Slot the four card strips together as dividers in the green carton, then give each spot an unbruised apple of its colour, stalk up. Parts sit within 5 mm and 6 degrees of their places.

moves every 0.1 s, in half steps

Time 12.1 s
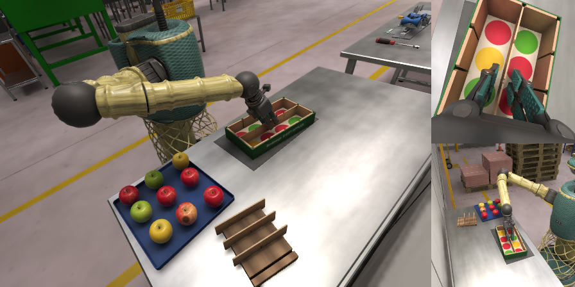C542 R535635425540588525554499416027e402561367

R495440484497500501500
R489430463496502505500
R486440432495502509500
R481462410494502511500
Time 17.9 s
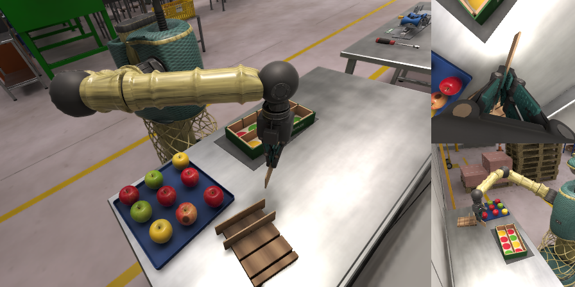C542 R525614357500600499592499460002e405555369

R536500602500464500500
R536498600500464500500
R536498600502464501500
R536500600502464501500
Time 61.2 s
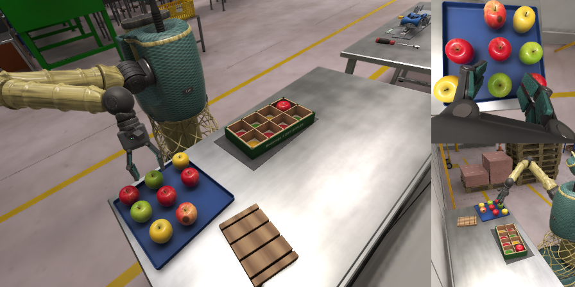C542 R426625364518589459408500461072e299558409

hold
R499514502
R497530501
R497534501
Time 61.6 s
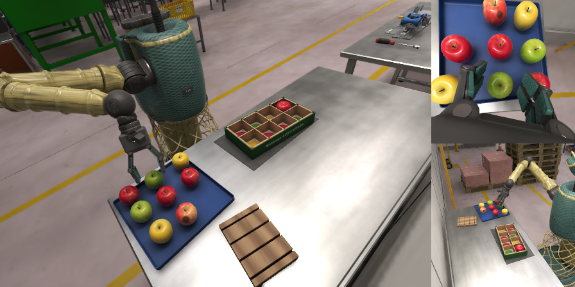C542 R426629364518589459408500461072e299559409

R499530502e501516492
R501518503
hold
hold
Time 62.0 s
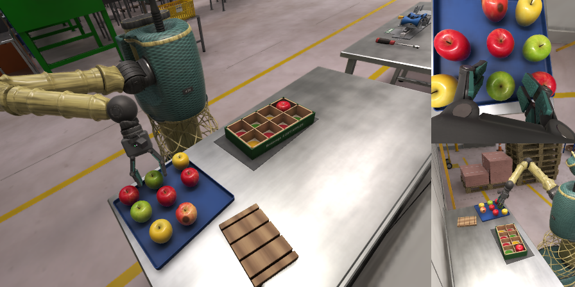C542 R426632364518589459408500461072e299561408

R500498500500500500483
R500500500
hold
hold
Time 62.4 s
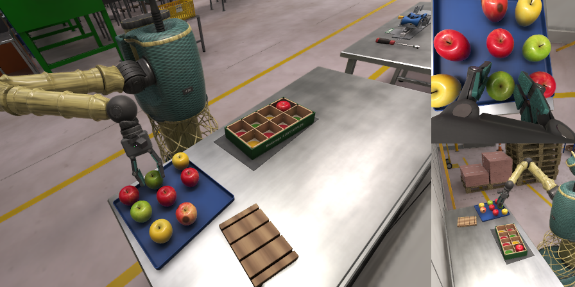C542 R426632364518589459408500461056e299561408

hold
hold
R502482501
R504462501
R515436507500496500500
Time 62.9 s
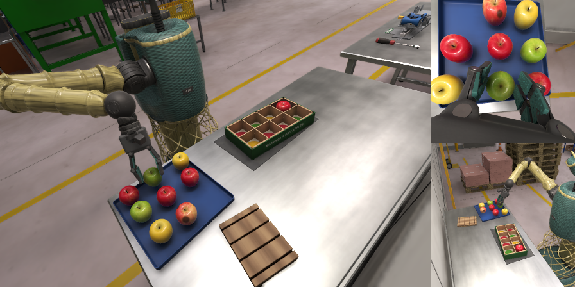C542 R426627364518589459408500461056e298560408

R529422514500490500500
R554428526500486500500
R578446538500484500500
R593466543499482502500
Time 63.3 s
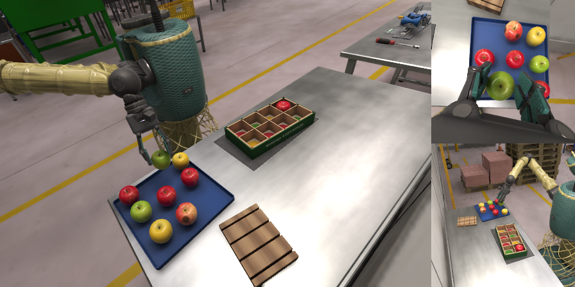C542 R439613370522589461413500451056e306547408

R594482546500482500500
R596492546501480498500
R598498547501480498500e587454478
R602500548500482500500e592460476
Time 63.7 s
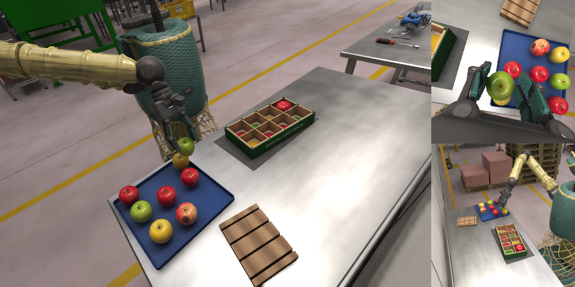C542 R458611379526590464420500441056e325534404

R602500548500482500500e595462479
R600500548501480498500e594466484
R598500547501480498500
R599500545501480498500
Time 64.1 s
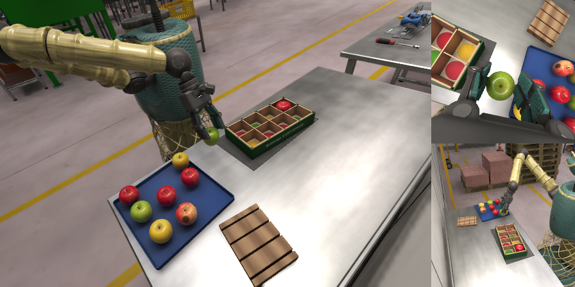C542 R482611391531590468430499429056e347526401

R600500548501480498500
R598500547501482498500
R598500547501482498500
R599500545501482498500
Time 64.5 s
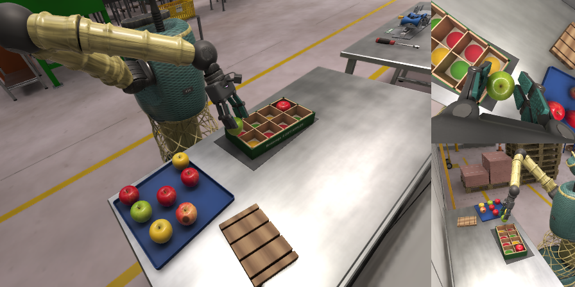C542 R501611400535590473439500421056e368521399

R601500546500480500500
R600500548500480500500
R600500548501480498500
R598500547499482497500
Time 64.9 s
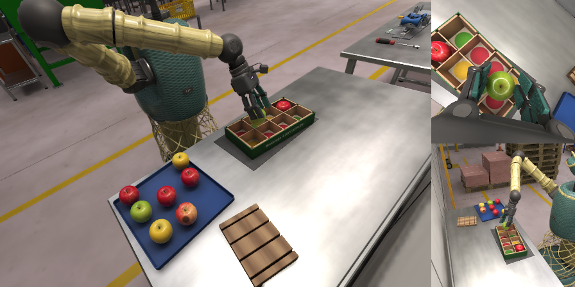C542 R523611411538590478451500413056e390520400

R597500545499482497500
R598500547501480498500
R601500546501480498500
R599502545501482498500
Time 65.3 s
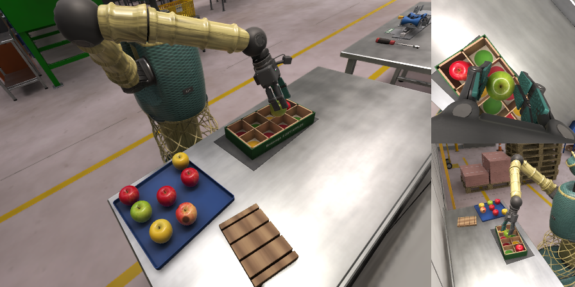C542 R547611422541590485466500406056e410523401

R596508546501482498500
R589516542499484497500
R579524535499486497500
R552526521500490500500
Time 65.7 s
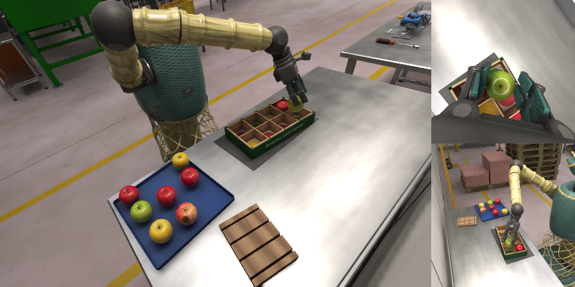C542 R566615431543590489477499403056e429529404

R526526511
R508516503
R503506499
R501500498499500497500
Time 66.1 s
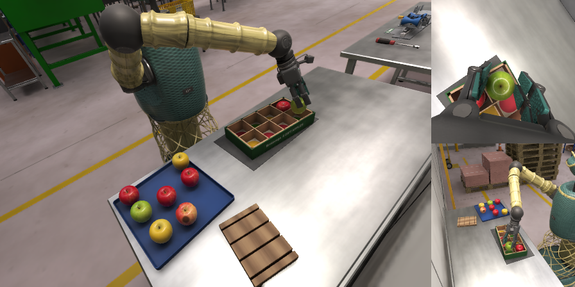C542 R568618432543590490478500403056e433532405

hold
hold
hold
hold
R500512500
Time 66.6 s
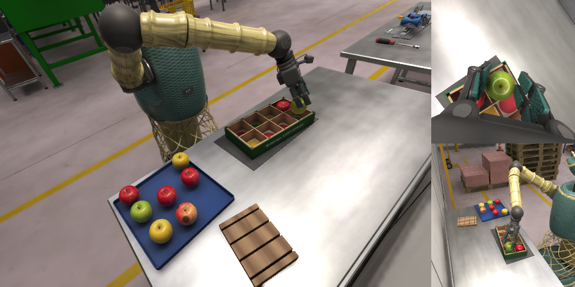C542 R568618432544589490478499402056e433531405

R500524500
R499536502
R499540502
R499538502
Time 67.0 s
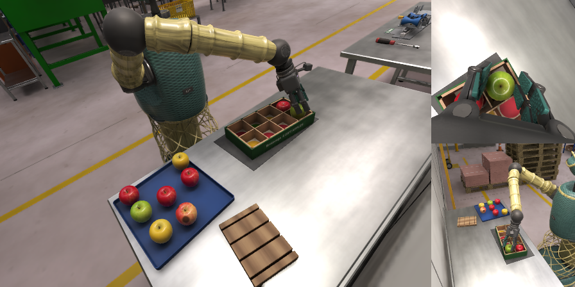C542 R568626432543589489478499403056e434534404

R499532502
R499524502
R502516501500500500506
R502508501
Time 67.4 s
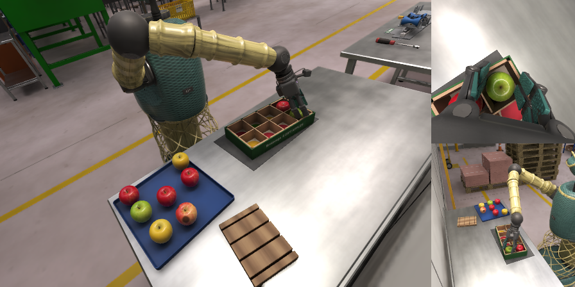C542 R568631432543589490478499402062e436536404

R500502500
hold
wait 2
R500482500
R496462499500500500510
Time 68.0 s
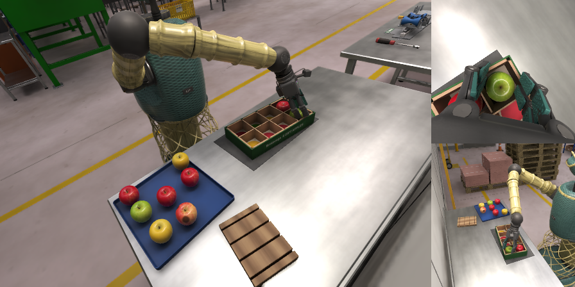C542 R568630432543589490478500402062e436535404

R474446489500504500500
R448444479500508500500
R421458470500512500500
R405478462500516500500
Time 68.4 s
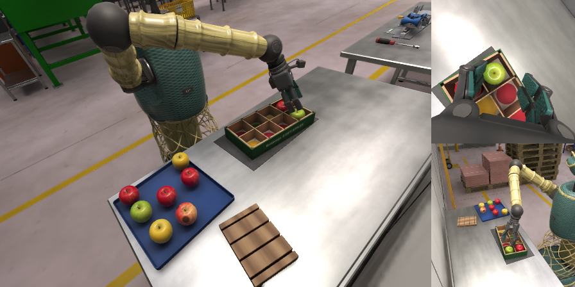C542 R557619428543589487473499404072e424528402

R398492458501520503500
R398496458501520503500
R398500458499518502500
R397500460500518500500
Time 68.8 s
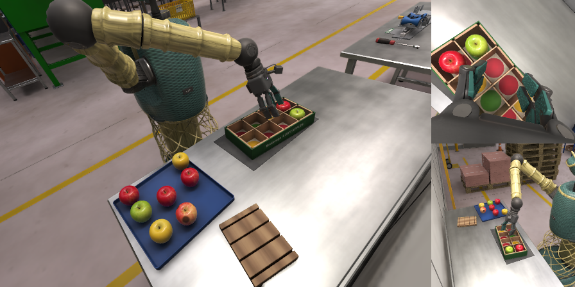C542 R538618420541589482461500408072e403523400

R396502457499520502500
R396502457499520502500
R396500457501520503500
R396500457501520503500
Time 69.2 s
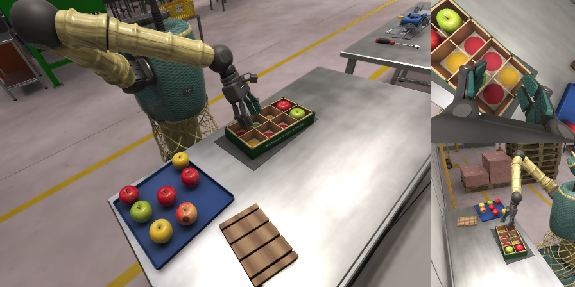C542 R513618410538589476446500416072e382521399

R396502457499520502500
R397502460499518502500
R397500460499518502500
R396500457499520502500
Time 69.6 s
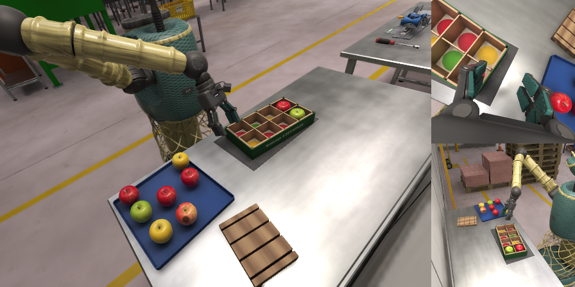C542 R490618400534589471435500424072e360522400

R398500458499520502500e396526508
R398502458499520502500
R396504457501520503500
R398506458499520502500
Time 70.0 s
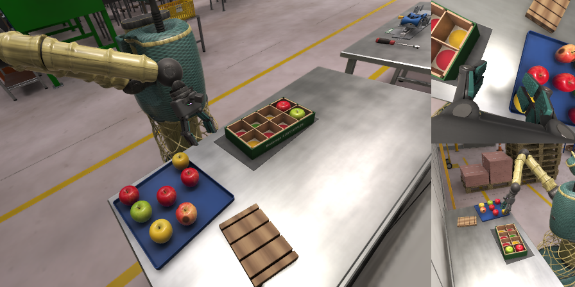C542 R470618392530589467426500433072e336529403

R406514460499518502500
R416520466499516502500
R442524477499510502500
R470524488
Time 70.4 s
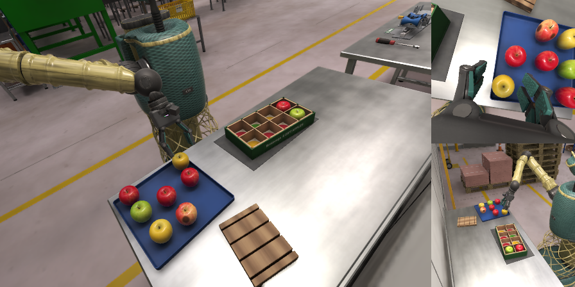C542 R450622384526589464418501443072e319538405

R489516494499502502500
R496508499
R498502499
hold
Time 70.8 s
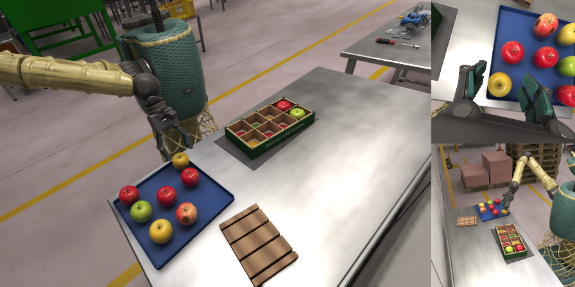C542 R448625383525589463418500443072e318540405

hold
R504500501
R502502501
R500514500
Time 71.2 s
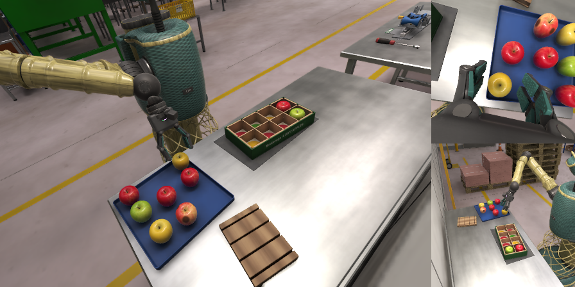C542 R448625383525589463418500443072e318539405

R500528500
R501534498
R502530501
R501516503
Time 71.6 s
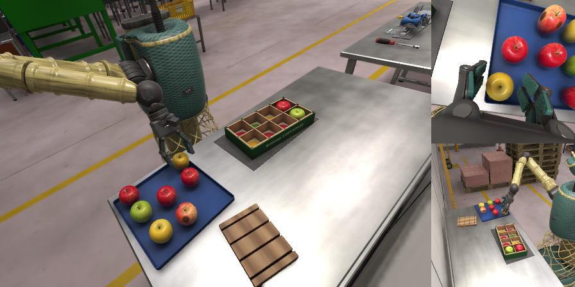C542 R448631383525590463418500443072e320541403

hold
R500500500
R500500500500500500482
hold
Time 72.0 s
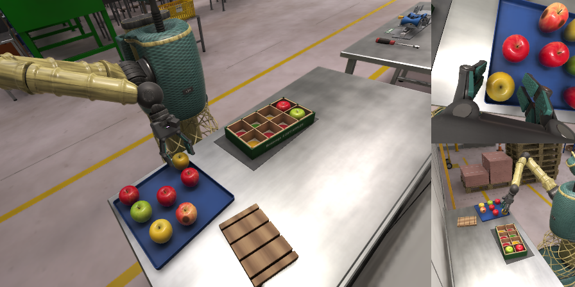C542 R448632383525589463418500443068e320541403

hold
hold
hold
hold
R500482500
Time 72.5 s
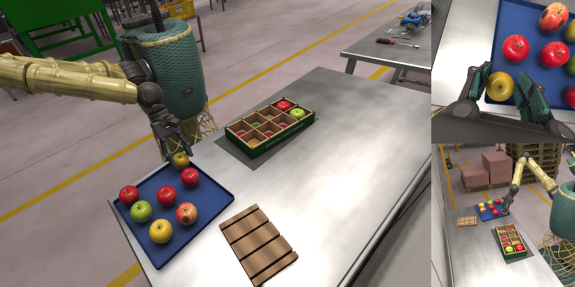C542 R448632383525589463418500443056e320541403

R502462501
R512438508500496500500e494484513
R528424518500490500500
R551430530500484500500
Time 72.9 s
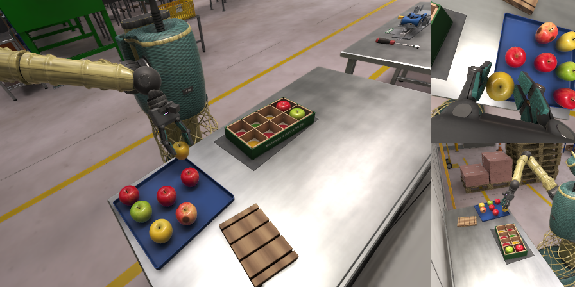C542 R452618385527589465421500439056e319537405

R572446543500480500500
R587466550500480500500
R592480553500480500500
R594492554500478500500
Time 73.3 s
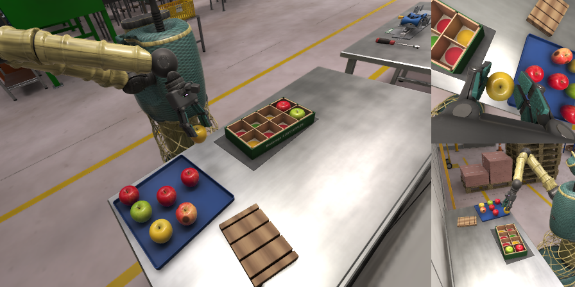C542 R468611395531590468429499429056e335526405

R593498556500478500500
R595500557501478498500
R595500557501480498500e593484486
R593500556501478498500e594488489
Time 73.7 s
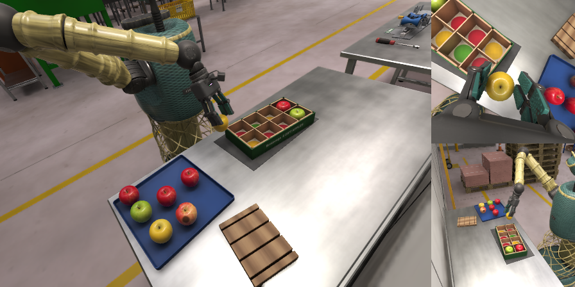C542 R491611409536590474443499418056e357519403

R594500554501478498500e593488493
R594500554501478498500
R595500557501480498500
R594500554501480498500
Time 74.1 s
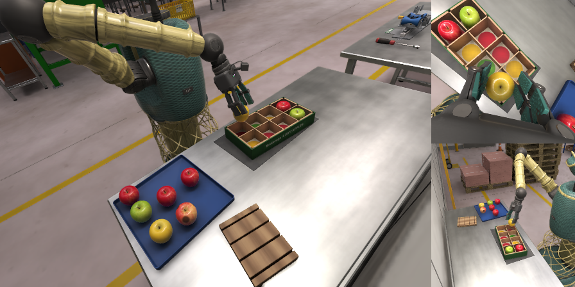C542 R512611421540590480457499410056e378516403

R592502553500478500500
R592504553500478500500
R594508554501480498500
R586516552501480498500
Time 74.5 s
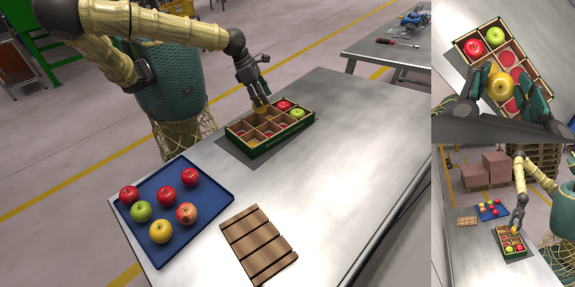C542 R529612431542590486470499405056e399517403

R574524543501482498500
R548528528501490498500
R523526514501496498500
R508516503
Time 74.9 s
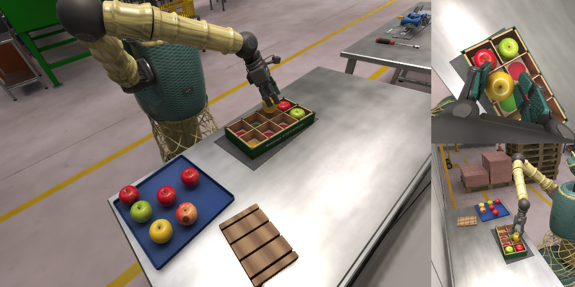C542 R541617438543590490478500402056e412521404

R503506499
hold
hold
hold
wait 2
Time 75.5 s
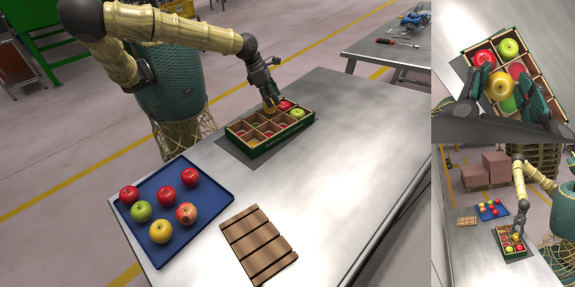C542 R541618438543590490478500402056e412521404

R500512500
R500524500
R500536500
R500540500
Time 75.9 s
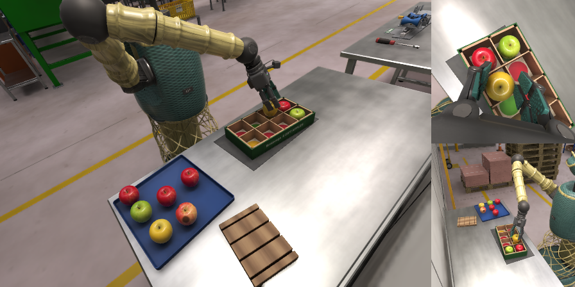C542 R541623438543590490478500402056e414522403

R497538501
R499532502
R499524502
R502516501500500500506
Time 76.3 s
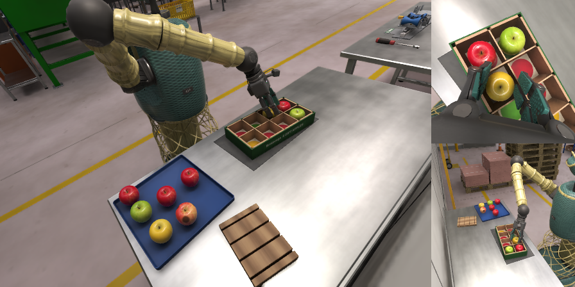C542 R541630438543590490478500402056e417524403

R500508500
R500502500
hold
hold
hold
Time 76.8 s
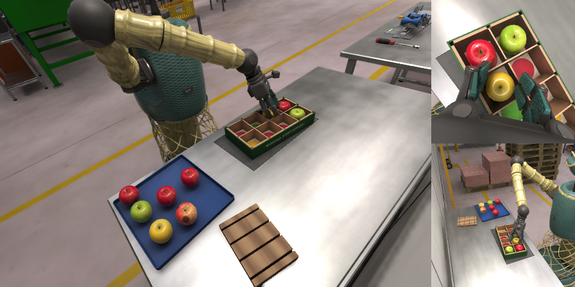C542 R541631438543590490478500402062e417525403

R499484502
R496464499500500500510
R482448484500504500500
R464444467500508500500
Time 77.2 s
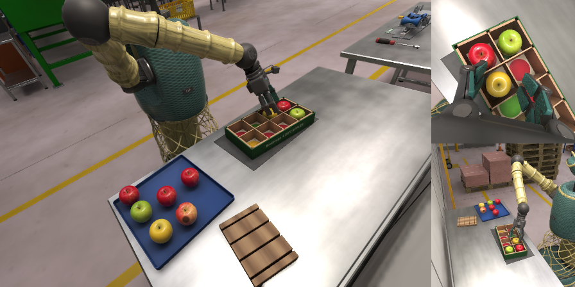C542 R540626438543590490478500403071e413523403

R443458450500514500500
R429476434500518500500
R424488429500522500500
R421496428499522502500
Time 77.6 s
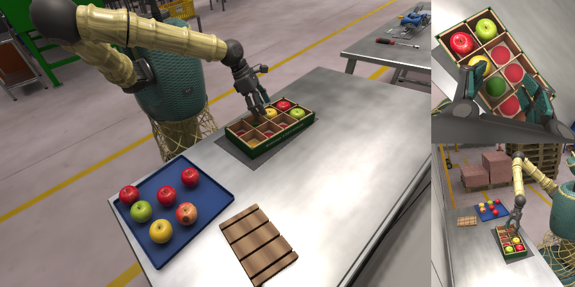C542 R525618424542589484465500406072e395520401

R420498429499522502500
R423500428499522502500
R419500427499522502500
R421500428499522502500
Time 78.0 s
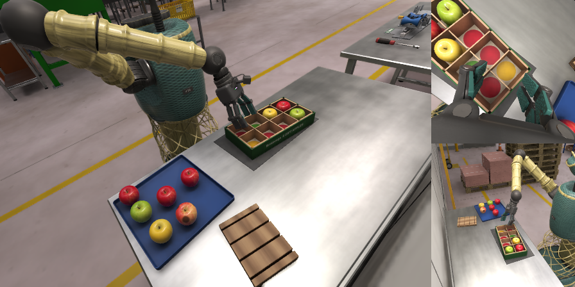C542 R508618408539590478450500413072e376520399

R421500428500522500500
R422500430500522500500
R423500428499522502500
R424500431499520502500
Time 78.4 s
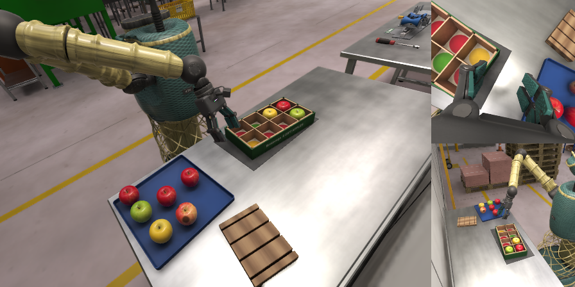C542 R490618392535590472436501423072e358524399

R424500429497520501500
R421500428497522501500
R421504428499522502500
R424506431499522502500
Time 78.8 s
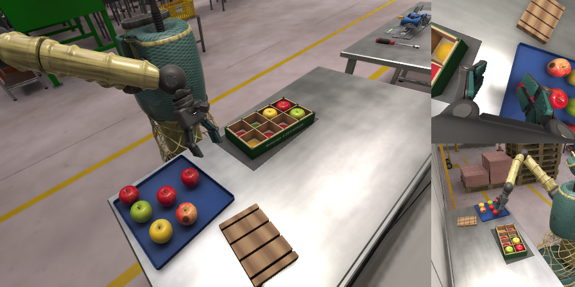C542 R475618378531589467427501432072e342529400

R429514434499522502500e444530503
R439518442499518502500
R458524461499510502500
R479522480497504501500
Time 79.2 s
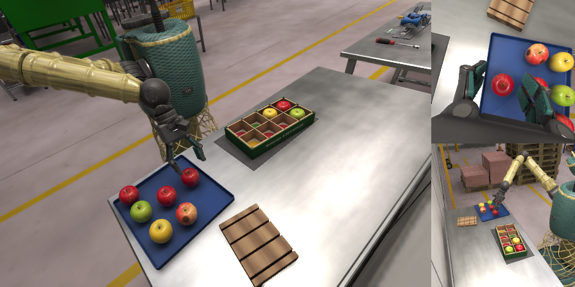C542 R460622364526590464418500443072e331535400

R492514493
R498506499
hold
hold
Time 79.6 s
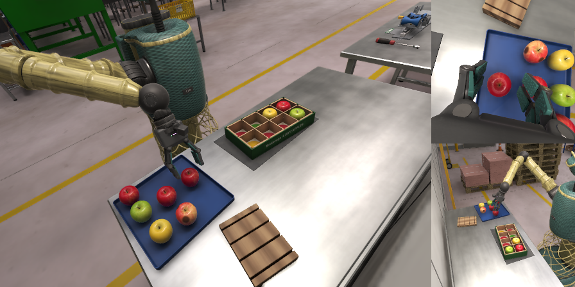C542 R458625363525589463417500444072e331536400

hold
R502498501
R502500501
R502514501
R499530502
